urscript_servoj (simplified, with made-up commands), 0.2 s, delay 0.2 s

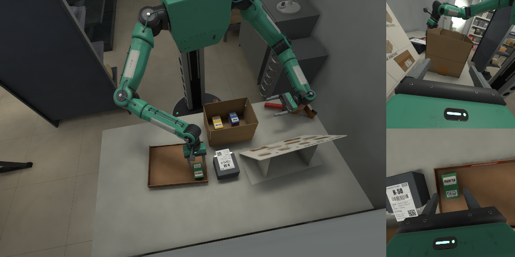R joints 57 38 -73 83 49 -72 -122, 698 -251 105, 32 -6 -95, -19 -98 -1, 63. L joints 24 41 -30 68 -47 89 -98, 551 271 148, -12 -99 -8, -99 11 6, 100. Torso joints 732. Base. Camera 1055 -326 1066, -50 11 -86, 33 94 -7
right: servoj([0.9988, 0.6552, -1.2815, 1.4535, 0.8548, -1.2518, -2.1262])
right: rq_move(108)
left: servoj([0.4251, 0.7087, -0.5279, 1.1860, -0.8204, 1.5577, -1.7178])
left: rq_move(23)
set_torso([0.732])
set_base([0.000, 0.000, 0.0000])

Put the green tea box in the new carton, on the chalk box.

right: servoj([0.9332, 0.6104, -1.3037, 1.3441, 0.8059, -1.1479, -2.1302])
set_base([0.000, 0.000, -0.0002])
